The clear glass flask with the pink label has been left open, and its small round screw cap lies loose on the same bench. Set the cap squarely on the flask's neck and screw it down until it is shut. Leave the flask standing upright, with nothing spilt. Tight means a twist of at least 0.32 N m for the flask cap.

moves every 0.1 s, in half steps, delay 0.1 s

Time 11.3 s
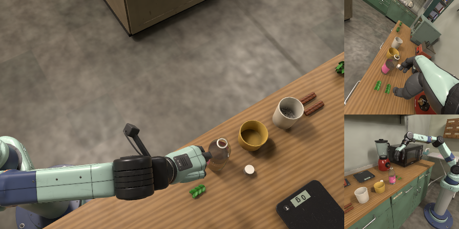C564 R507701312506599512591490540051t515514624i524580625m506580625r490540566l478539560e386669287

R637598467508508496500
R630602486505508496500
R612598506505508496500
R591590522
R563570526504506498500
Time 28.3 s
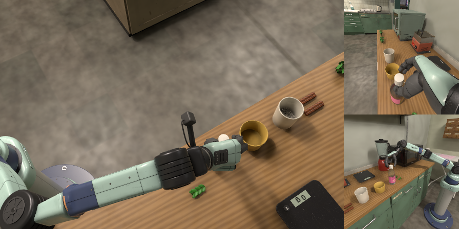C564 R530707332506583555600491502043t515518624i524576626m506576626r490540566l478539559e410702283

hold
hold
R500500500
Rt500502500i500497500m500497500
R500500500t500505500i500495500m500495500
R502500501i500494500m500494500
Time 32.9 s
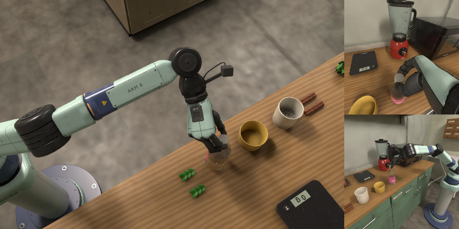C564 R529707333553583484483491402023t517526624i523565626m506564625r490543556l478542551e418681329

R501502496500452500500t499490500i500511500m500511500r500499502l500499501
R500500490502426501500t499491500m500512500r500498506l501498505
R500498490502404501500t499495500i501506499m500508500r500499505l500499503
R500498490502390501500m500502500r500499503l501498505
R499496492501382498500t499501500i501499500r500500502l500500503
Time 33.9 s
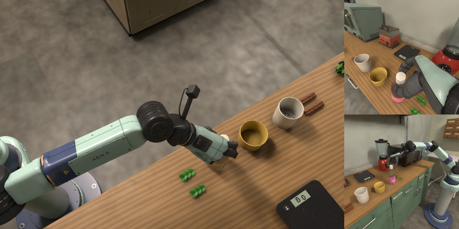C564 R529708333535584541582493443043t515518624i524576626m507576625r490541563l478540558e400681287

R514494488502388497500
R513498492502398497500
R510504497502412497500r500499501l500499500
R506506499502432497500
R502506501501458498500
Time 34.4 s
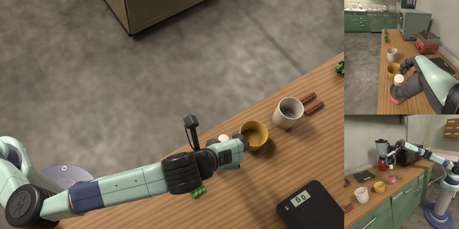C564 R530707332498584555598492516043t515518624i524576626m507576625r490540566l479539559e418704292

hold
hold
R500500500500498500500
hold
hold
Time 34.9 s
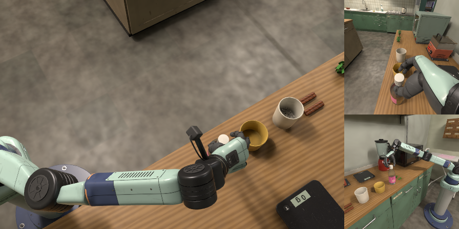C564 R530707332491583555595491529043t515518624i524576626m507576625r490540566l478539559e421705298

Rt500504501i500495500m500496501
hold
Rt500504500m500495500
R500500500t501508498i499496499m500496498r500500499
Rt500504500i500496500m500496500r500501500
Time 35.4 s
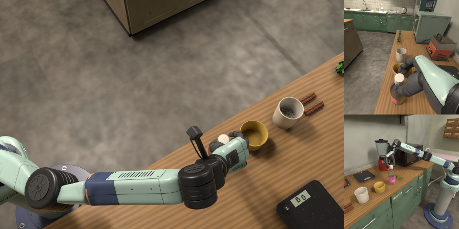C564 R530707332491583555595491529035t515521625i524571626m507572626r490540566l478539559e421705298

Rt500503500i500495500m500495500
Rt499497501r500500501
Ri500495500m500495500
Rt500497500i500500499m500495500
Ri500501500m500495500
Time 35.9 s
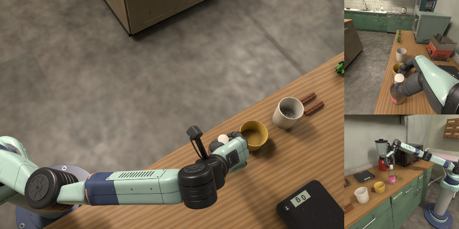C564 R530707332491583555595491529027t515523625i524565626m507565625r490540566l478539559e421705298

Rt500503500i500499500m500499500
Rt501515497i499492499m499495498r500500498l501501499
Rt501521495i499489497m499492496r500500497l501501497
Rt501520494i499490497m499490495r500500497
Rt502523493i498488496m500488495r500500497l501500497
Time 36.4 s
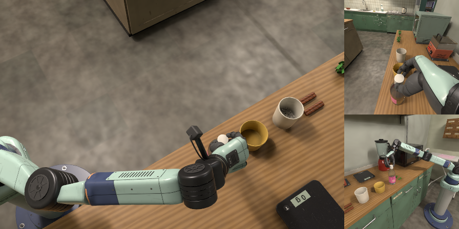C564 R530707332491583555595491529023t515526624i524564625m506563625r490540564l479540557e421705298

R500504500t502526491i498487495m500487494r500500497
R500508500t502527491i497486495r500500497l500500498
R500512500r500500497l500500498
R500514500500502500500t502529490i497485495m499486494r500500497l500500498
R498514499500514500500t503533487i498483494m499484493l500501498
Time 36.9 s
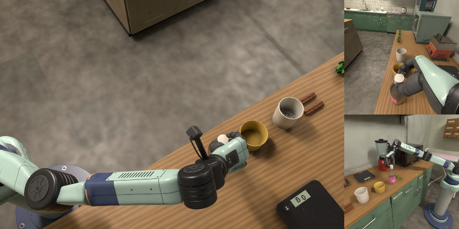C564 R530707332491583555595491529022t516526624i523564625m506563625r490540560l479540554e421705298

R498514499499532502500t503536485i498480493m499482492r500501498l500501498
R496512499499546502500r500501498
R493512500500556500500l500501499e436484415
R493514500500556500500r500501499
R493514502500554500500
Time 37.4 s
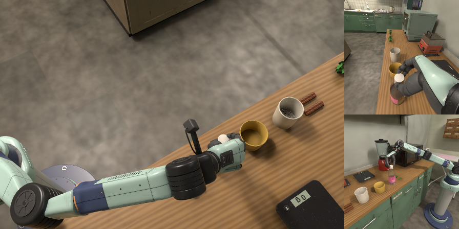C564 R530708332504583555600491505021t516527624i526563625m506563625r490541557l478541551e411703283

R493518502502548501500
R495520504502544501500m499482491r499501499
R496524502500542500500
R496526502500542500500
R498528503500542500500t504533486i494480492m498480491r500501499
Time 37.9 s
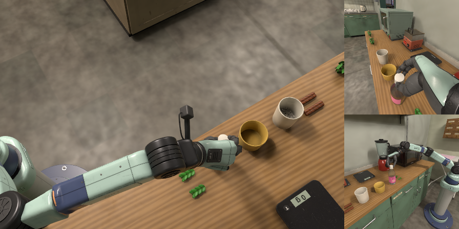C564 R530708332522583552596491473020t515528623i526564626m508564625r490542556l478541551e403693280

R498530503499542502500t505535485i495481493m497482492
R499530502499532502500
hold
hold
hold
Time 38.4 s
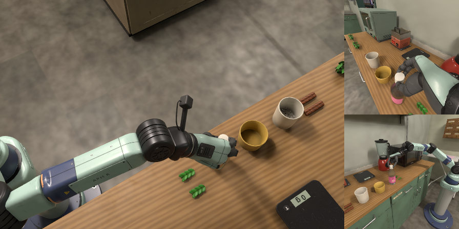C564 R529708332533582546589490455020t514530623i526565626m505565625r490543556l478541551e400685282

hold
hold
R502530501499516504500
R502530501499530504500
R499530504499540504500
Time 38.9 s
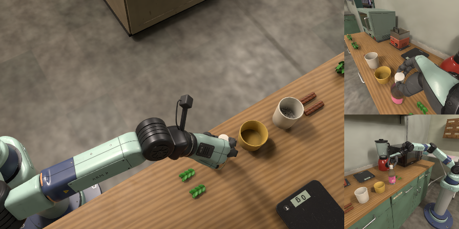C564 R529708332534582546588491453020t515530623i526565626m505565625r490543556l478541551e399685283

R500530503499542502500
R500530503499534502500
hold
R503530500
hold
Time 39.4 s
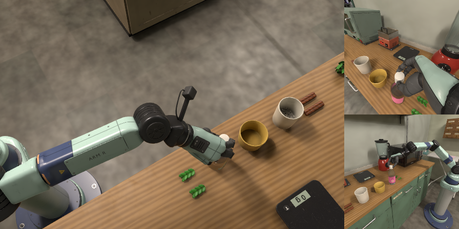C564 R529709333543582537575490434019t514532622i527566626m504566625r490543556l478541551e398676290

hold
hold
R503530500499516504500
R502530501499530504500
R502532504499540504500
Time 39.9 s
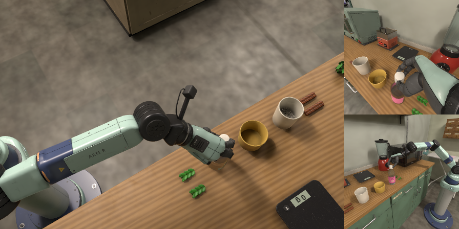C564 R529709333544582536574490433019t514532622i527566626m504566625r490543556l478541551e398676290

R502532504500544503500t505530487m501480491
R502532501500534503500
hold
hold
hold
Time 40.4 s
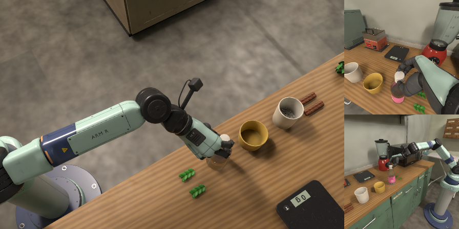C564 R529709333551582526557490419018t513533621i528567626m506567626r490543556l478541551e400672298

hold
R504530501500516503500
R503532502500530503500
R504532505500542503500
R504532505500542503500
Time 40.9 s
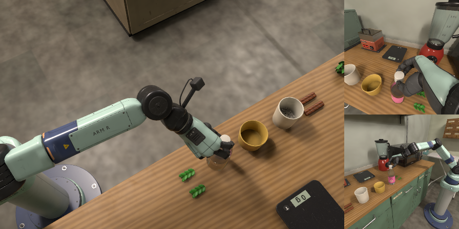C564 R529709333552582522552490415019t515533621i528567626m506567626r490543556l478541551e401672301

R504530505502534504500
R503530502
hold
R503530500499504504500
hold
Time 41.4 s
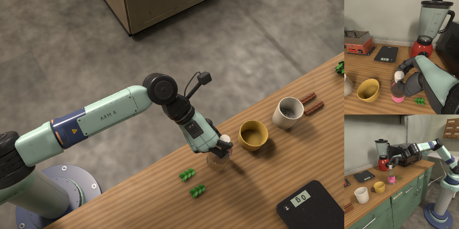C564 R529709333555582513535491407018t512534621i528568627m506568626r490543556l478541551e404672307

hold
hold
R504532501500516503500
R505532504500530503500
R506532505500542503500
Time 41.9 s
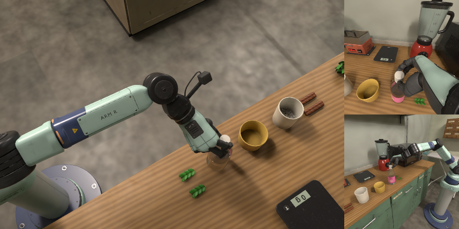C564 R529709333555582512534491406018t512534621i528568627m506568626r490543556l478541551e405672308

R506532505500544503500
R505532504500532503500
R505532504500520503500
hold
hold
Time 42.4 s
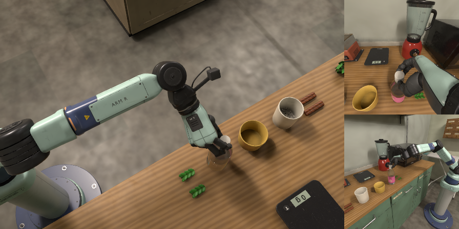C564 R529709333557582499512491401018t511535620i528568627m507568626r490543556l478541551e410674317

R504532501
hold
R504532501500510503500
R506534502500522503500
R506534505500534503500
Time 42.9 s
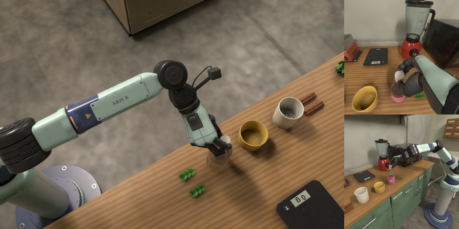C564 R529709333557582498510491401018t511535620i528568627m507568626r490543556l478541551e411675317

R508534506502542504500
R508534506502538504500
R506534505500528503500
hold
hold
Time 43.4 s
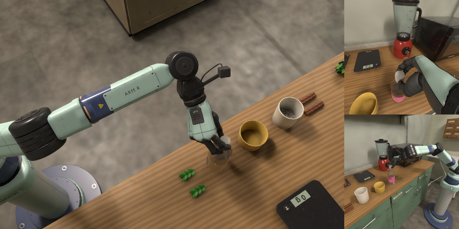C564 R530709334555582486488491401017t510536620i528568627m507569626r490543556l478541551e417680327

R506534502
hold
Rt508525490i493477491
R508534503502512504500e524534518
R509534504502524504500e537554537
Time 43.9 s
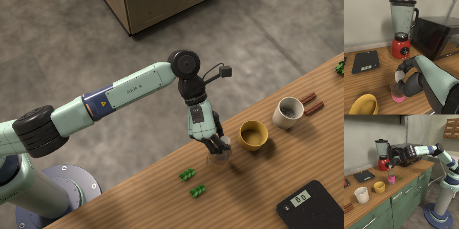C564 R530709334555582485486491401017t510536620i528568626m507569626r490543556l478541551e418681328

R510534503502534504500
R509536504500536503500
R508536503500528503500
hold
hold
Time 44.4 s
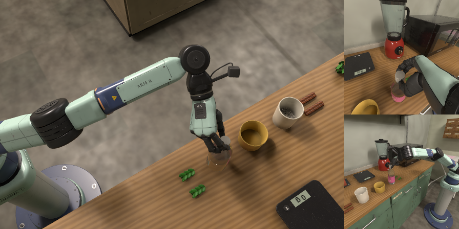C564 R530709334551583476469491405017t509536619i529568626m507570626r490543556l478541551e424689338

hold
hold
hold
R506526502
R506518502
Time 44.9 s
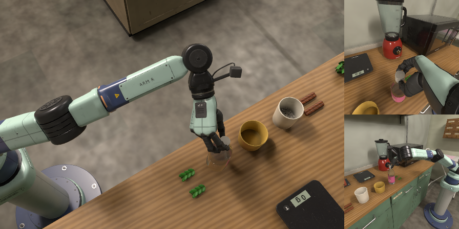C564 R530709334550583474467491406017t509536619i529568626m507569626r490543556l478541551e424691340

R506510502
R506506502502500501500
R506506499500484500500
R502506497500466500500
R499508492500440500500
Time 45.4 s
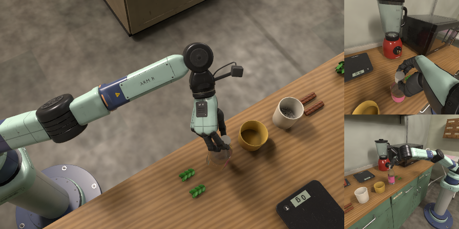C564 R531709334550583476468492406018t511534621i527567626m506567626r490543556l478541551e424691341

R496508492500422500500t506529488i494478493m500481492
R492508491500406500500t504531486
R489508494500398500500
R490508493502394501500
R494508495502394501500t502532486i495479493
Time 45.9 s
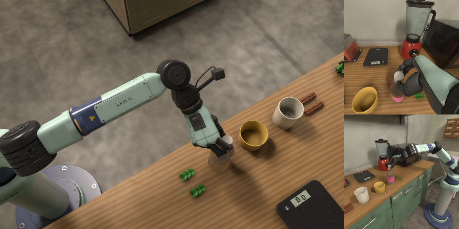C564 R530709333556583502517491402019t514532622i527567626m507566626r490543556l478541551e411676313

R495508494502396501500
R496508492501402498500
R497506490501414498500
R500506490501430498500
R502506491501454498500t501531486i494480493
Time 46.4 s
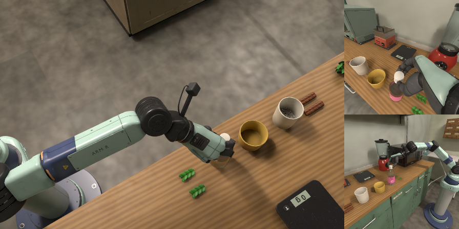C564 R529709333539584539578492438019t513532622i527567626m507566626r490543556l478541551e400682286

R502506494501474498500
hold
hold
hold
hold
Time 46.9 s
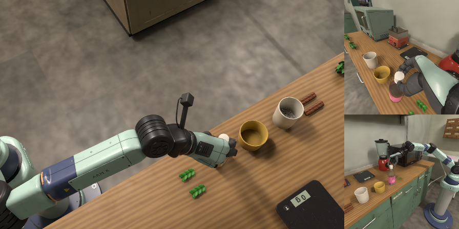C564 R529708333533583545587491451019t511533622i526568626m507566626r490543556l478541551e400686283

Rt500518494i498489497m499490497
R500504500t500502500i500499500m500499500
Rt500498500i500502500m500502500
R498500499t500500499i499501500m501501500
R491482498t499498499i499502499m500502499
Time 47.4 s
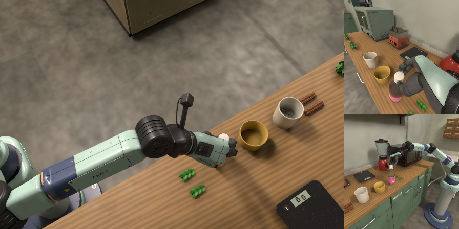C564 R529709333533583545587492451023t512530622i526570627m507568626r490543556l478541551e400686282

R482458497t499496500i500503500m500504500
R461432496t501482502i500515499m500515499r500500503l500499502
R438420494t502472503i498524499m500524500r500499504l501498505
R412420492t503472502i498525499m500526499r500498507l500499504
R397428491t502480500r500499504e415454470
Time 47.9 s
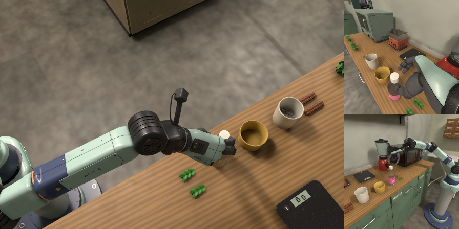C564 R522699332533583545587491451064t513509625i525589626m507587626r490542559l479540554e393679281

R397444491r500501503l500500502e414462469
R409460492t501496500i500501500m499502500r500500502
R438476494r500500502
Rl500500502
Rr500500502
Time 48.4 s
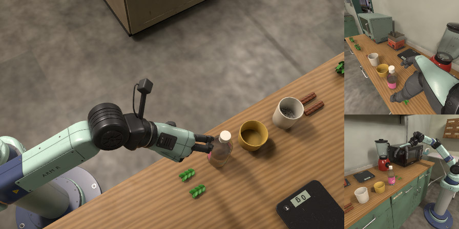C564 R505689330534583545587491451090t515494624i524600625m506599625r490541564l478540557e379673276

hold
R499500502r500499501l501500501
Rr500499501
hold
hold
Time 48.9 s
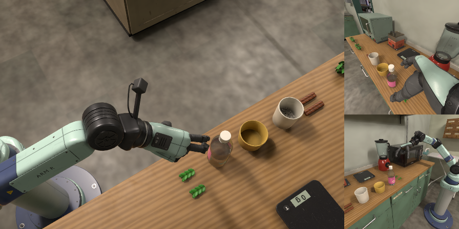C564 R504689330533583545587491451090t515495625i524600625m506599625r490540566l479540559e379673276

R500500500
Rl500499500
hold
hold
hold
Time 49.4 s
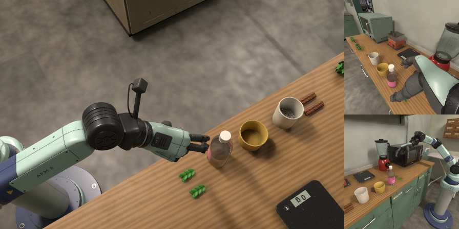C564 R504689330533583545587491451090t515495625i524600625m506599625r490540566l479539559e379673276

hold
hold
hold
hold
hold
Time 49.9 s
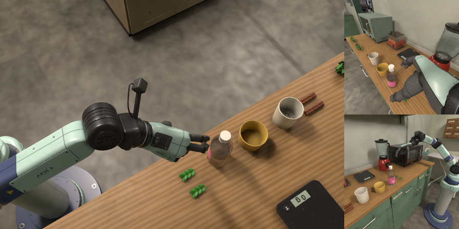C564 R504689330533583545587491451090t515495625i524600625m506599625r490540566l479539559e379673276

done
